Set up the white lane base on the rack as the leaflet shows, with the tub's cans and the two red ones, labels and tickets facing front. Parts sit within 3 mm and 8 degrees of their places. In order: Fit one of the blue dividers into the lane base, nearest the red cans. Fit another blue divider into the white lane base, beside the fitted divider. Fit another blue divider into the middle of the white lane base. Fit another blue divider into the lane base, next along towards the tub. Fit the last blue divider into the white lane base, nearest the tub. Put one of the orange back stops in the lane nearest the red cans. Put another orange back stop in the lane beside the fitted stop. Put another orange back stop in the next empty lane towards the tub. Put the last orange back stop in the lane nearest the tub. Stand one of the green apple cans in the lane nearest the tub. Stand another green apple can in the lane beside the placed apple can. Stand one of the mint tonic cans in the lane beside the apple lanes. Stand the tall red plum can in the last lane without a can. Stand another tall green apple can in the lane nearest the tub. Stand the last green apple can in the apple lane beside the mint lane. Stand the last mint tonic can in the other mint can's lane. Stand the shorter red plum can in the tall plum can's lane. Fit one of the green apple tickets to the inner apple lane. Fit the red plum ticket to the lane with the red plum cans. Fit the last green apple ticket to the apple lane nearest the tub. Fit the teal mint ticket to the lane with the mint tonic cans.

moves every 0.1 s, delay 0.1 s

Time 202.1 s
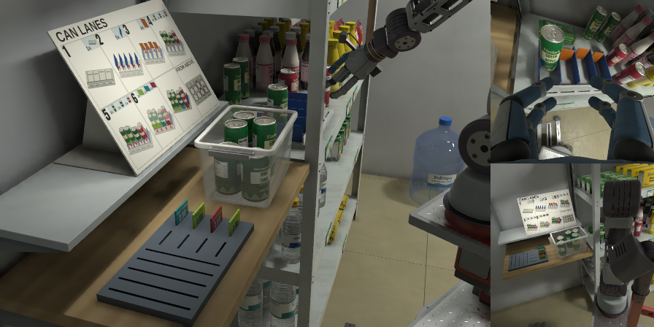C526 R560602588452567557543462582054t519465646i518535646m482535646r482465646e641506499

R507497442498509482500
R495502438495505485500
R486504437492502487500
R475502438488500490500
R465499443484498491500
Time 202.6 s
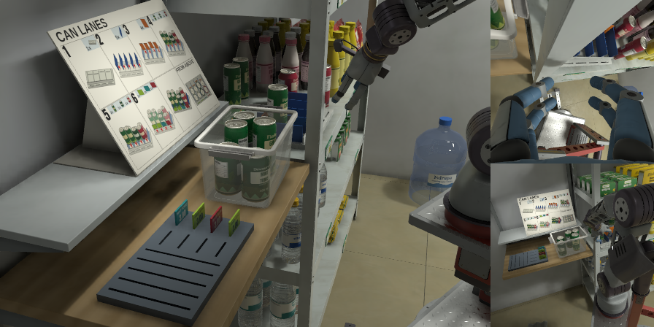C526 R562602559478580556542456579054t519465646i518535646m482535646r482465646e656508499

R452496455481497492500
R442494467480497492500
R434496482480497492500
R430498493481497492500
R429501501481496492500
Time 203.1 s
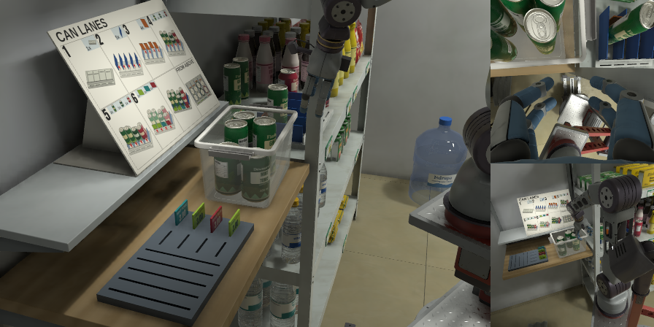C526 R536600541489595528533477591054t519465646i518535646m482535646r482465646e633506506

R434504503482496493500
R448510503484497494500
R465513502488498496500
R483509501493498498500
R494503500
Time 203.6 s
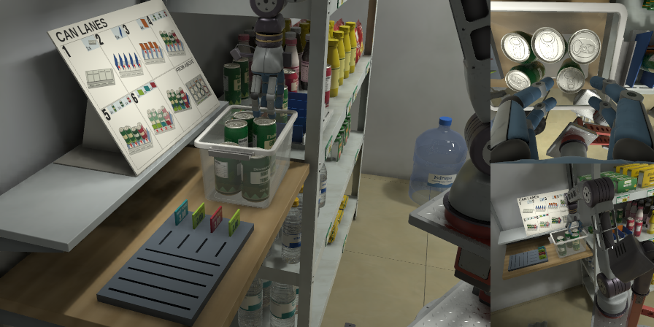C526 R510604541500600501527499596054t519465646i518535646m482535646r482465646e597513516

hold
hold
R501501500
R501508500
R501515500
R500517500
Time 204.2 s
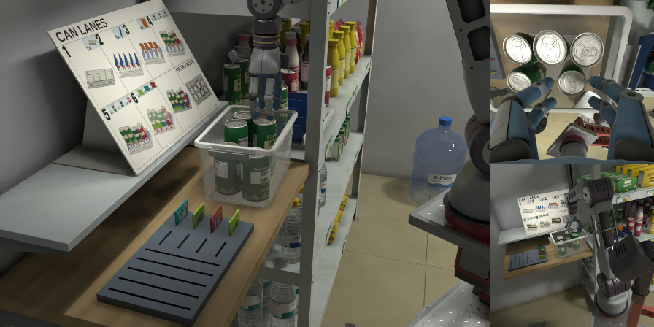C526 R511606541499600501527499596054t519465646i518535646m482535646r482465646e596513517

R501515500
R500514500
R500513500
R500509500
hold
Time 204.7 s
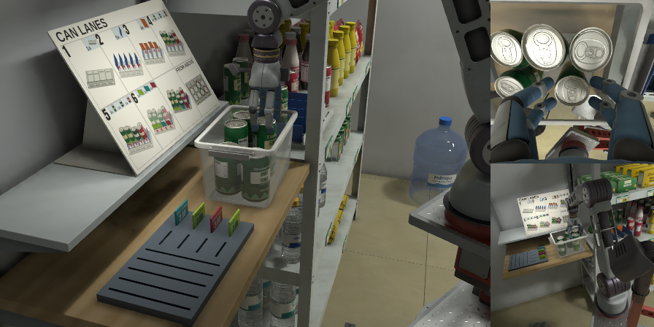C526 R511613541499600501527499596054t519465646i518535646m482535646r482465646e595514517

hold
Rt500501500i500499500m500499500r500501500
Rt500504500i500495500m500495500r500505500
hold
Rt500505500i500495500r500505500
Rt500499500i500501500m500496500r500505500
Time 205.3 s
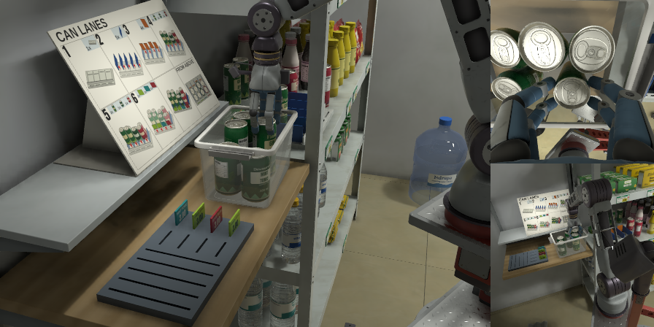C526 R511614541499600501527499596048t519468646i518532647m482531646r482469646e594514517

Rt500499500i500501500m500496500r500505500
Rm500496500r500505500
Rm500496500r500505500
Rm500500501r500501500
Rt500509498i500486497m500487497r500513496
Rt500519495i500473492m500475491r500525491
Rt500525492i500464487m500466485r500534485
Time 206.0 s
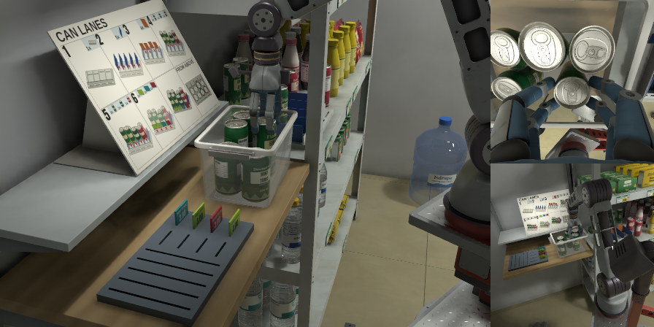C526 R511614541499600501527499596048t519468646i518532646m482527647r482474647e594514517

R500498500i500466487
R500491500m500470487
R500481500
R500468500
R500457500
